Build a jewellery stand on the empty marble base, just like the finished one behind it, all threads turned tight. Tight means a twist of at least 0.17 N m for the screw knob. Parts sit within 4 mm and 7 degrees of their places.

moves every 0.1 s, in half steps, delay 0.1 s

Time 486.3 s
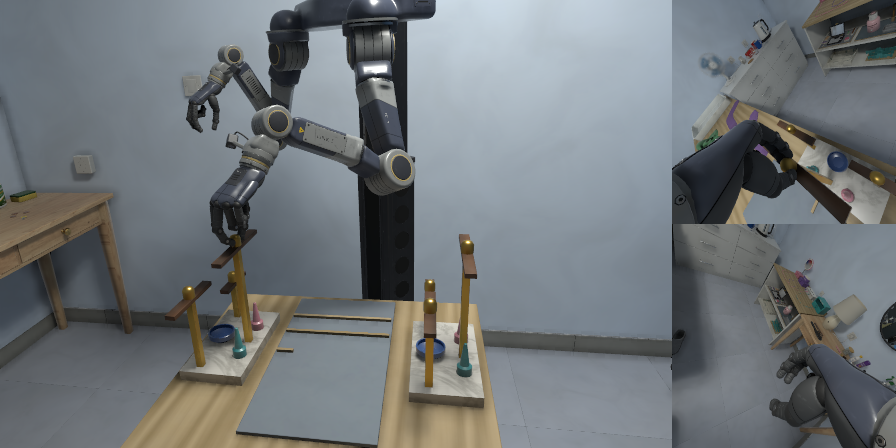C520 R394552633500600500416500446030t515524625i524570626m507569625r490540566l479539559e445567672 L445585474501600500571500570015t517468624i523438626m505439625r490460561l479460555e529567519

L502500499501580502500t497475490i498514495m500510496r500499497l500499498
L502498499501542502500t495475490m500510496l500499498
Lt493475490i497514495
Lr499499499l500499499
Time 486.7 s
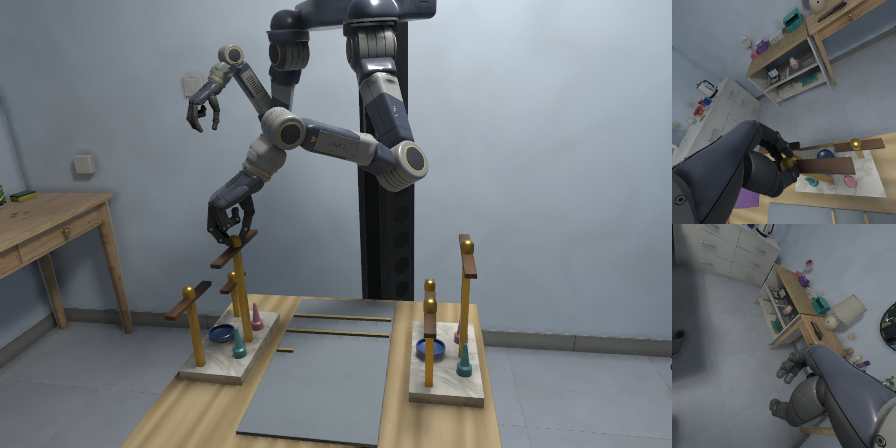C520 R395552632500600500416500446030t515524625i524570626m507569625r490540566l479539559e445567672 L445585473500600500598500522012t522467624i524439626m505440625r490459557l479459552e533562512

hold
Lt491476490m501510495r500499499
Lt496481493i498512496m501508496
Lt497492498i499505499m500503499
